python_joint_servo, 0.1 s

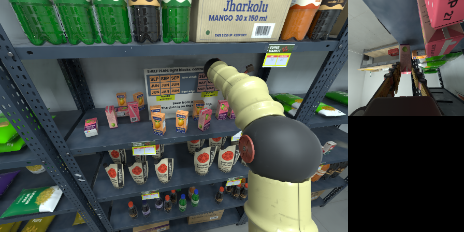R joints 9 13 8 70 -58 96 -82, 548 -313 110, -25 -82 -52, 95 -31 3, 32. Torso joints 37. Base. Head -10 32. Camera 66 174 400, 83 -15 -53, -17 -98 0
arm.servo_j([0.149, 0.231, 0.146, 1.221, -1.013, 1.679, -1.437])
arm.gripper.move(0.032)
torso.move(0.037)
base.move(0.000, 0.000, 0.000)
head.move(-0.174, 0.559)

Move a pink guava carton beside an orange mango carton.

arm.servo_j([0.158, 0.232, 0.144, 1.219, -1.016, 1.642, -1.468])
arm.gripper.move(0.000)
head.move(-0.176, 0.561)
